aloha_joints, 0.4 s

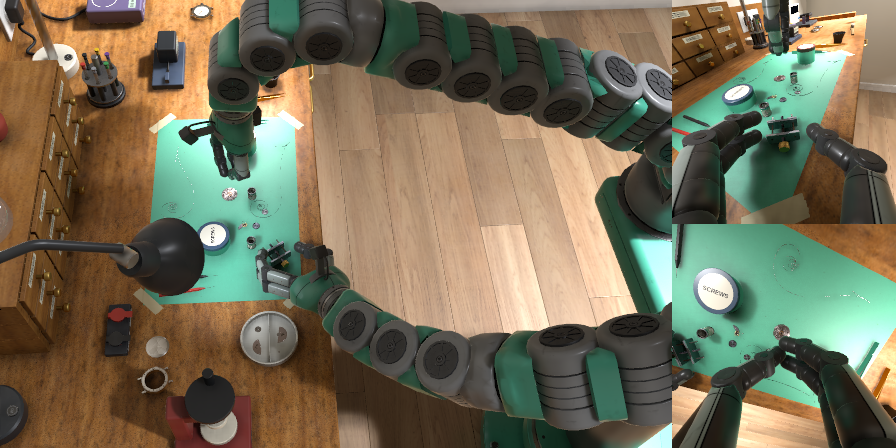R joints 8 23 -2 1 1 34 65, 834 -286 967, 10 -1 -99, 36 -93 5, 0, tips 0 -7 145, 12 3 146, -12 3 146. L joints -43 14 34 19 47 11 -44, 762 -138 922, 44 -81 -39, -90 -39 -20, 49, tips 0 34 145, 12 -32 146, -12 -32 146. Camera 789 461 1951, -10 -53 -84, -99 13 3
[-0.747, 0.247, 0.587, 0.332, 0.820, 0.189, -0.776, 0.39, 0.000, 0.034, 0.145, 0.012, -0.032, 0.146, -0.012, -0.032, 0.146, 0.147, 0.397, -0.035, 0.014, 0.023, 0.598, 1.129, 0.00, 0.000, -0.007, 0.145, 0.012, 0.003, 0.146, -0.012, 0.003, 0.146]

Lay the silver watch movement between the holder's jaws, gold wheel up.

[-0.747, 0.247, 0.587, 0.333, 0.821, 0.189, -0.776, 0.39, 0.000, 0.034, 0.146, 0.012, -0.032, 0.146, -0.012, -0.032, 0.146, 0.147, 0.397, -0.035, 0.014, 0.023, 0.598, 1.128, 0.93, 0.000, -0.069, 0.148, 0.012, 0.067, 0.149, -0.012, 0.073, 0.147]
